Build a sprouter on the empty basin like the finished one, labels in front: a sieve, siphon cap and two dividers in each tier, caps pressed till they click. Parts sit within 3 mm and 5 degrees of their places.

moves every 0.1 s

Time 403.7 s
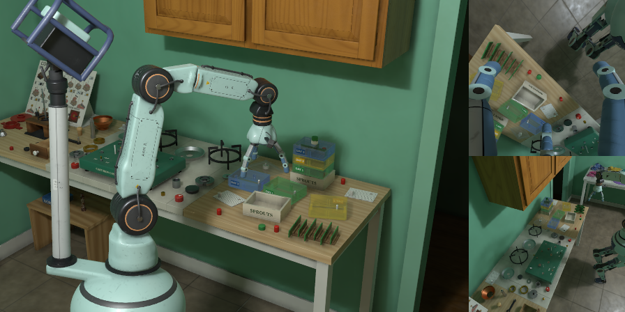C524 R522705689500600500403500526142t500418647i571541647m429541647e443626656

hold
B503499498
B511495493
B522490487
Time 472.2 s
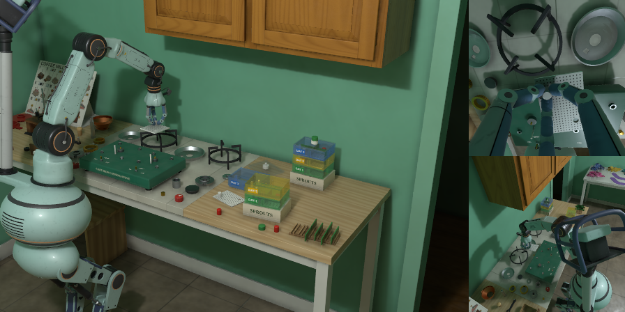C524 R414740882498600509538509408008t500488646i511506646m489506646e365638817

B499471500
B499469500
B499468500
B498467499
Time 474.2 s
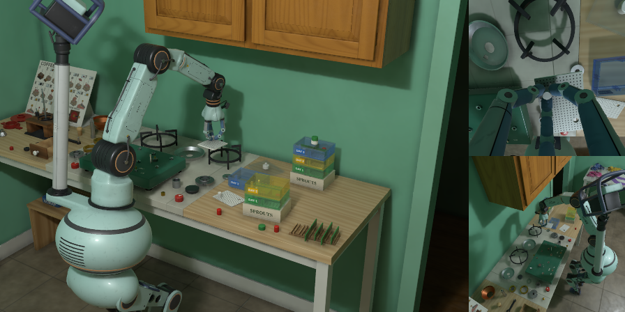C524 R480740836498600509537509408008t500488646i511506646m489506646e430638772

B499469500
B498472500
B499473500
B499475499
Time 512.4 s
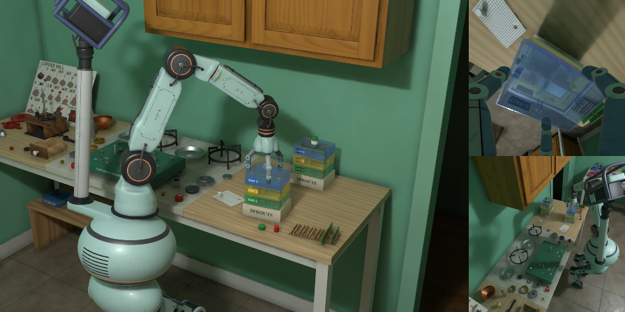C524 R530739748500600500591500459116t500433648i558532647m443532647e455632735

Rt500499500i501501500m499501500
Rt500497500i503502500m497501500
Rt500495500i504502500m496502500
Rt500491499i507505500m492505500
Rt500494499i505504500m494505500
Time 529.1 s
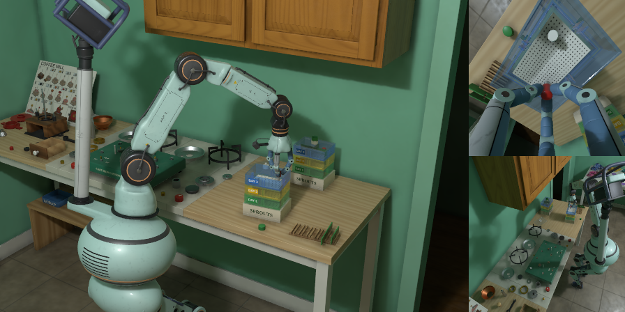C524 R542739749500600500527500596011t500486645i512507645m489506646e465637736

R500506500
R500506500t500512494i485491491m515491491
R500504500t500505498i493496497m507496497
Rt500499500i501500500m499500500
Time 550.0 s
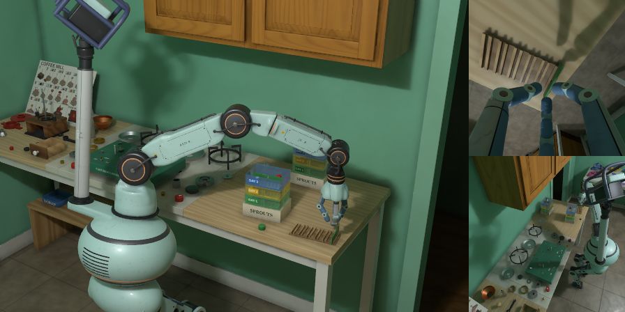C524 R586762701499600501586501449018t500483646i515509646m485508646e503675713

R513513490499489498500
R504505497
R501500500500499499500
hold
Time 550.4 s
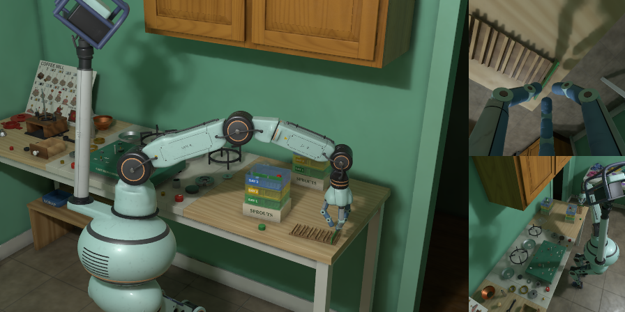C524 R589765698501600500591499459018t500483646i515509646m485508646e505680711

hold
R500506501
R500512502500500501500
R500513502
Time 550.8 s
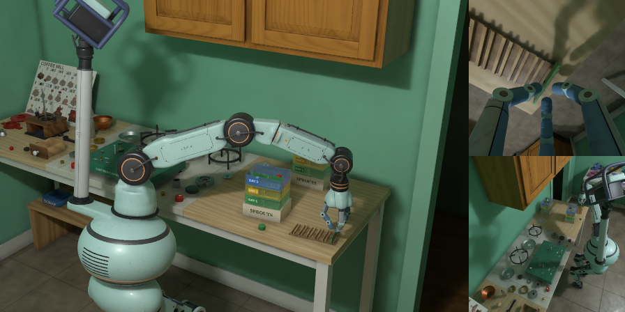C524 R589768699500600500591500459018t500483646i515509646m485508646e506682711

R500511501t500504500i496497500m503499500
R500511500
R500510500t500504500m503498500
R500506500t500504500i496497500m503498500
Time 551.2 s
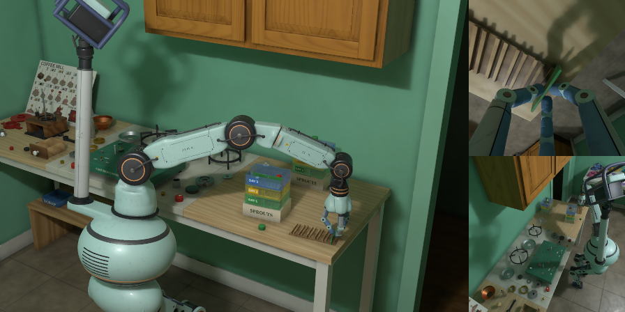C524 R589773699500600500591500459010t500487646i511506646m488507646e507684711

R500502500t500504500i496498500m503498500
Rt500500501i496498500m504498500
Rt500498500i495497500m500501500
Ri495496500
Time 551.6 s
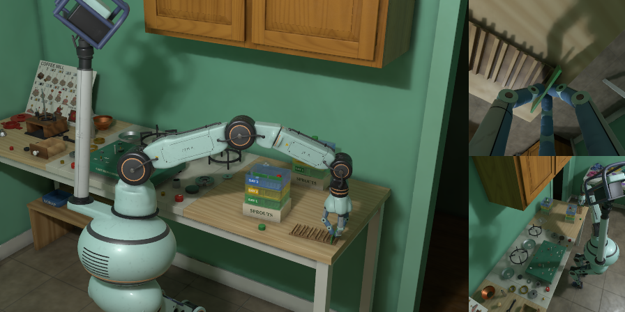C524 R589773699500600500591500459006t500487647i507505647m490506646e507684711

Rt500504498i497497497m503498498
Rt500510496i492494493m510494495
Rt500514493i487492489m515491491
R500499500t500513494i486491490m514491491
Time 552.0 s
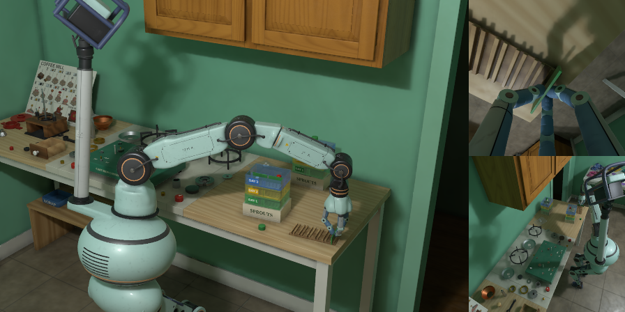C524 R589773699500600500591500459001t500489646i505504645m493505645e507684711

R500492500
R500483500
R500471500
R498460502
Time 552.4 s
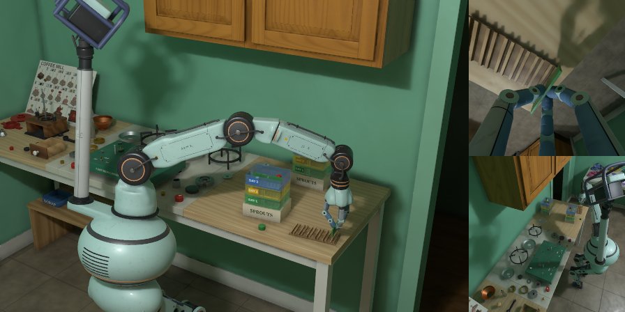C524 R589763699500600500591500459001t500489646i505504646m494504645e506681711

R489454510
R478453519500500501500
R466452530500500502500
R457454538501500503500
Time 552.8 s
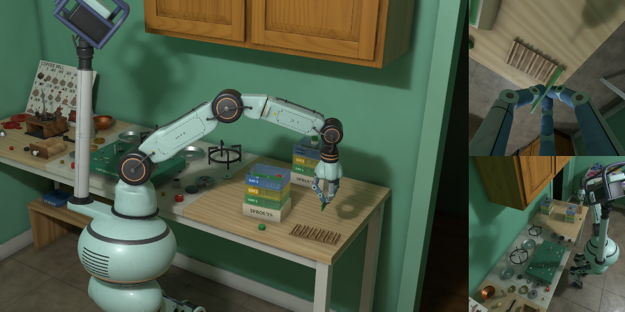C524 R578743709499600500591501459001t500490646i505504646m494504645e496663717

R452454542501500503500
R450455544501500503500
R450463544501500503500
R451474543501500503500
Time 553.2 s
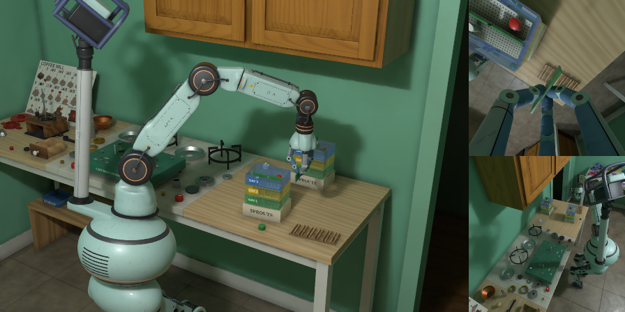C524 R557725728496600501591504459001t500490646i505504646m494504645e477643726

R451487543502500503500
R453498542502500504500
R459509537
R467518530501500502500
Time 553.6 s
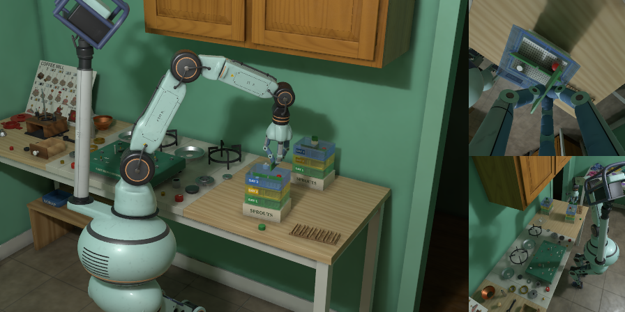C524 R539725743493600503591507459001t500490646i505504646m494504645e461634733

R481521517
R493518507
R499510501
hold
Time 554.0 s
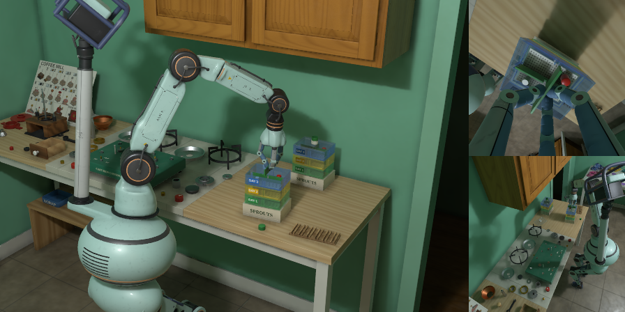C524 R534732748492600503591509459001t500490646i505504646m494504645e460634734

hold
R500500500
hold
R500501500499500500500
R499501500498500499500
R499501500497500498500
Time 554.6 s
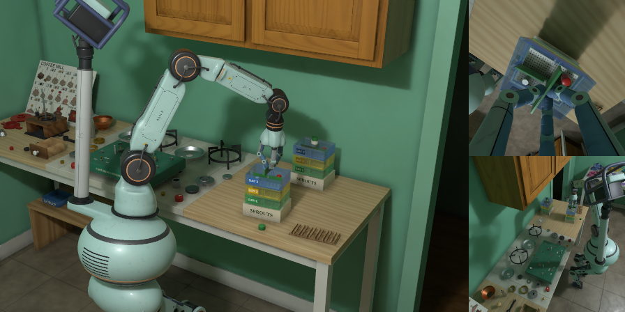C524 R534732747492600502591508459001t500490646i505504646m494504645e459634735

R499501500497501498500
R499502500
R499502501498500499500
R499502500497500498500
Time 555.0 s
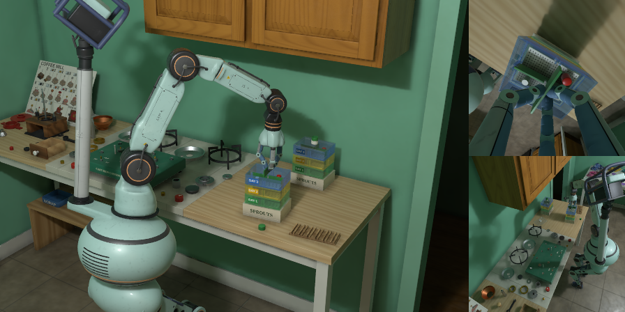C524 R533733747495600498591504458001t500490646i505504646m494504645e458633735

R499501500497500498500
R499502500
R500505500
R500507500
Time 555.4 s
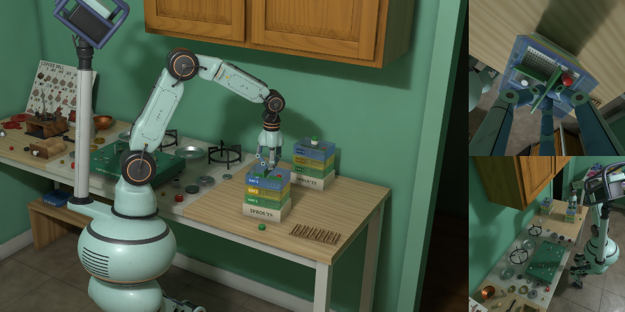C524 R533734747497600496591501458001t500490646i505504646m494504645e458633736

R500508500
R500508500
R500509500t500510495i490493493m510494494
Rt500503498i497498498m503498498
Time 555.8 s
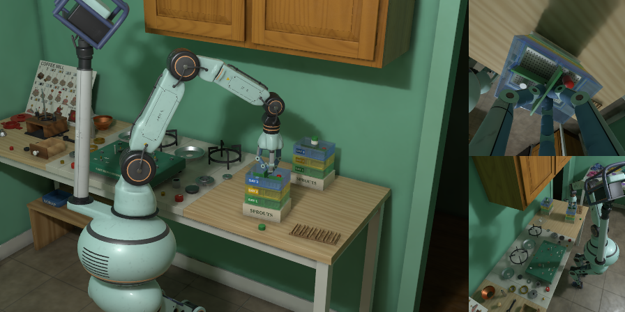C524 R533737747497600496591501458000t500489646i505504645m494504645e459634736

R500502500t500499500i501501500m499501500
R500498500t500497500i503502500m497501500
Rt500495500i506503500m495502500
Rt500493500i508503501m494502501
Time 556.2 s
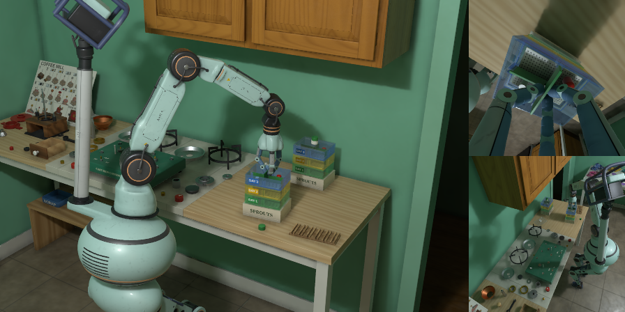C524 R533737747497600496591501458007t500486646i508506645m491506645e459634736

Rt500496500m494503501
Rm496502501
Ri502501500
hold
Rm499500501
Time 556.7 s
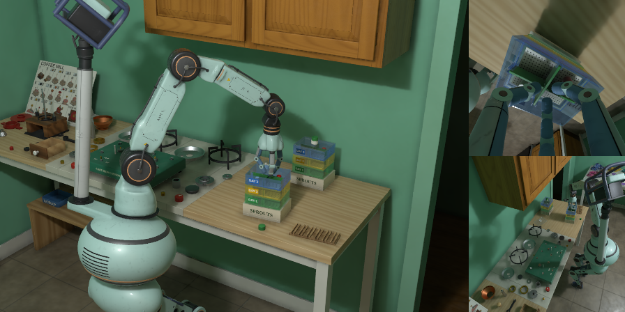C524 R533737747497600496591501458020t500482646i515509646m484509647e459634736

Ri501500500
hold
R500499500
R500491502
R500483507500501500500t500494500i506503500m495503500
R499481523500504499500t500489500i510506500m490506500
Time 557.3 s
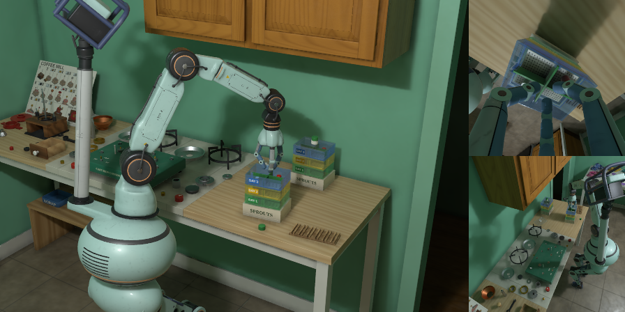C524 R533734749497600496591501458022t500480646i516509646m484509647e458633736

R500482542500507499500m491505500
R501489558501510499500
R502498566501511500500
R502504569501511500500
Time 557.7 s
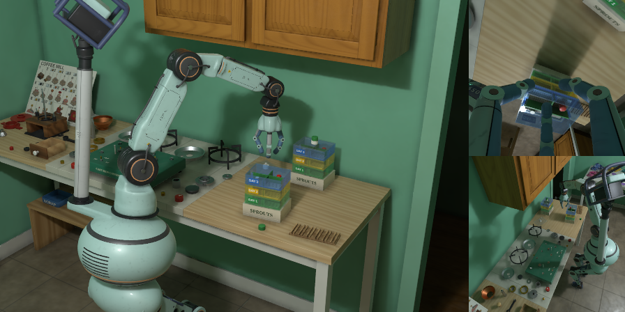C524 R533729772498600496584500446042t500471646i525515646m475514647e459636743

R502510568501512499500
R502524568501512499500
R502539570502511499500
R503548569502511499500
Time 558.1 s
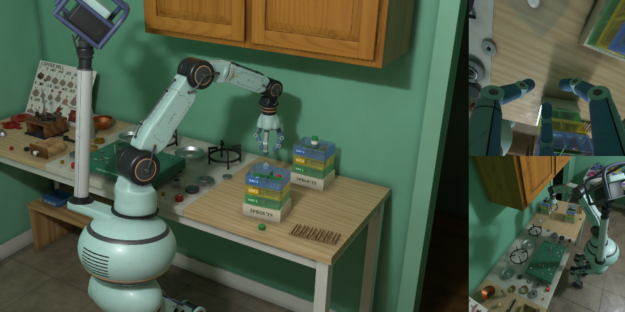C524 R534741806498600497572499431042t500471646i525515647m475514647e468647756

R503552569502512498500
R502552569502512498500
R502550566502511499500
R502539550502508499500
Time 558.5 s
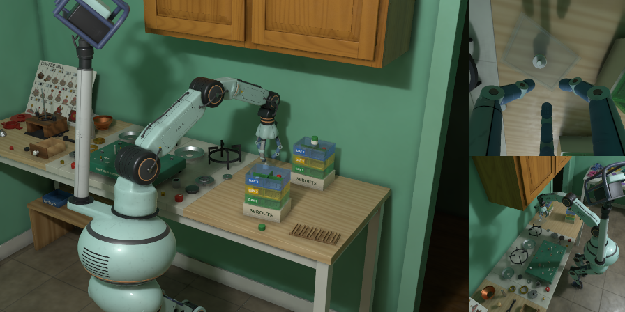C524 R535762834499600498559499419042t500471646i525515647m475514647e476670774

R502527533502506499500
R501513517
hold
hold
